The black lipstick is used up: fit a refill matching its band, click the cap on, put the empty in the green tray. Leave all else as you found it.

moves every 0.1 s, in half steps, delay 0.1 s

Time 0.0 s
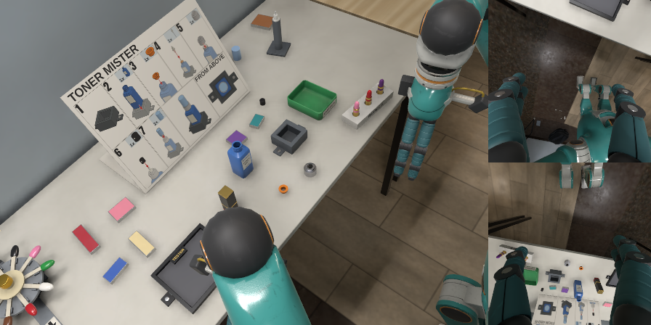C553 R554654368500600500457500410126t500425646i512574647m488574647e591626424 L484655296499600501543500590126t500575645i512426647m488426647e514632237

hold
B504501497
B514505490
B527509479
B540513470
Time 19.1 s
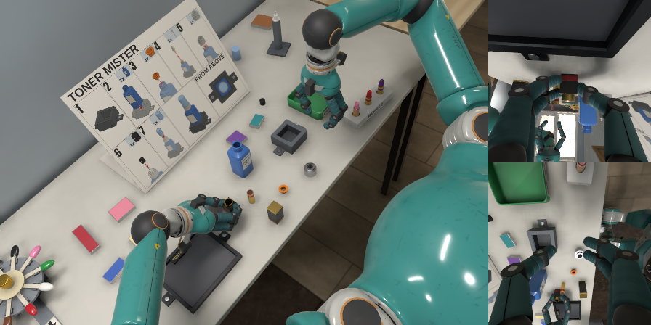C553 R520685416499600500576501435042t500470646i512529647m488529646e578649457 L460709371548568556424500565019t500517645i512481646m488481646e443657266

R577500568
R580500568
R579500567e610508489
R575502564
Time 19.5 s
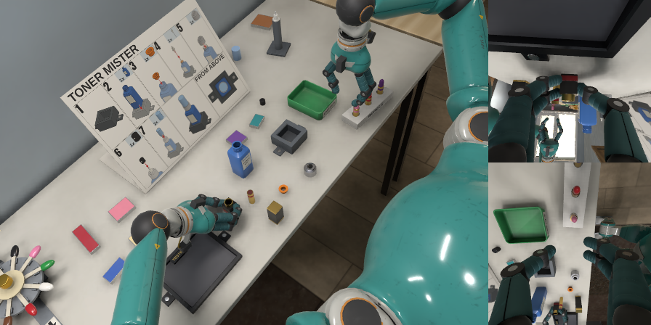C553 R538686430500600500576500435042t500470646i512529647m488529646e601653459 L460709371548568556424500565019t500517645i512481646m488481646e443657266

R560510552
R540520537
R519530519
R506534506
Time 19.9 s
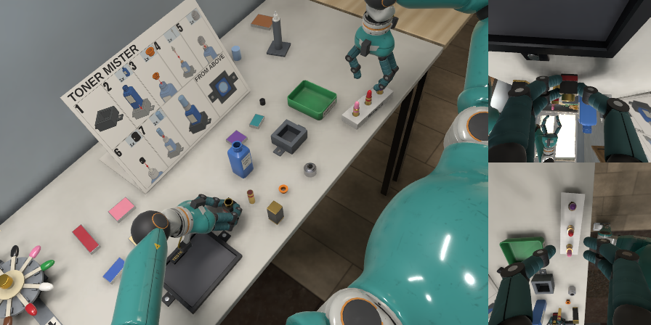C553 R551688441500600500576500435042t500470646i512529647m488529646e619655454 L460709371548568556424500565019t500517645i512481646m488481646e443657266

R500522500
R500508500
hold
hold
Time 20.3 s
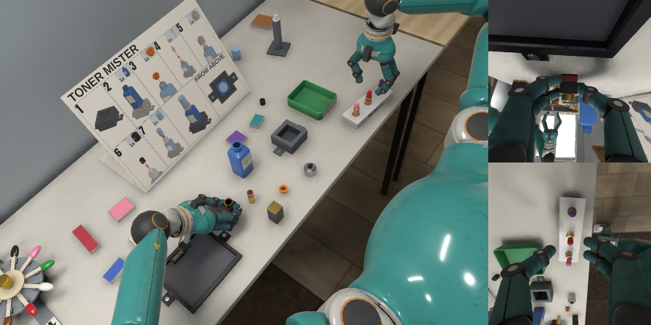C553 R552692442500600500576500435042t500470646i512529647m488529646e622656454 L460709371548568556424500565019t500517645i512481646m488481646e443657266

R498518501t500506500i500495500m500495500
R498536501
R499540503t500506500i500495500
R498534501t500506500i500495500m500495500
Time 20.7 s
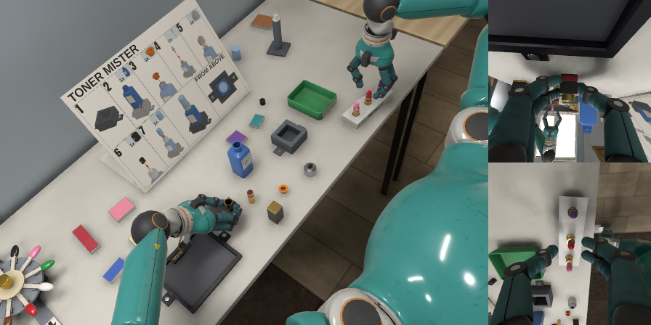C553 R552697442500600500576500435033t500475646i512525647m488525646e622656454 L460709371548568556424500565019t500517645i512481646m488481646e443657266

R500532500t500506500i500495500m500495500
R500530500t500506500i500495500m500495500
R500518500t500506500i500495500m500495500
R500506500t500506500i500495500m500495500
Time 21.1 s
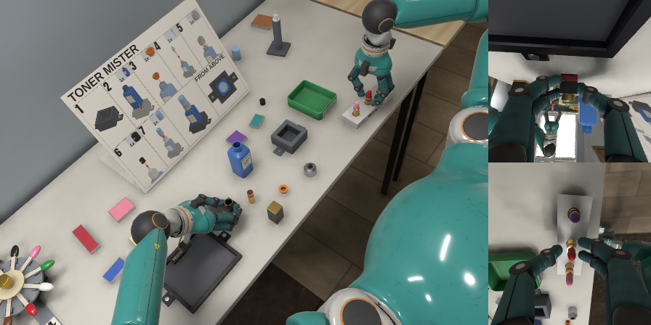C553 R552704442500600500576500435021t500481646i512520647m488520646e624657453 L460709371548568556424500565019t500517645i512481646m488481646e443657266

Rt500506500i500495500m500495500 Lt500468483i500528486
Rt500506500i500495500m500495500
Rt500506500i500495500m500495500
Rt500506500i500495500m500495500
